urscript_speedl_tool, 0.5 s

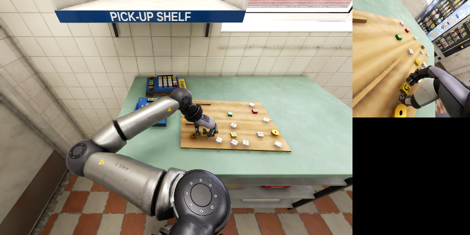R 113 436 351, 0 100 0, 100 0 -9, 31, tips 12 18 104, 20 62 105, 5 61 105, -8 34 55. Base. Head -67 45. Camera 463, 0 70 71, 100 0 0

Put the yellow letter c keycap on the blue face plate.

speedl(in_tool([0.000, 0.000, 0.000, 0.00, 0.00, 0.00]), a=5)
rq_move(191)
set_thumb([0.001, 0.008, 0.000])
set_index([0.000, -0.015, 0.000])
set_middle([0.000, -0.014, 0.000])
set_ring([0.000, 0.000, 0.000])
set_base([0.000, 0.000, 0.000])
set_head([0.00, 0.00])
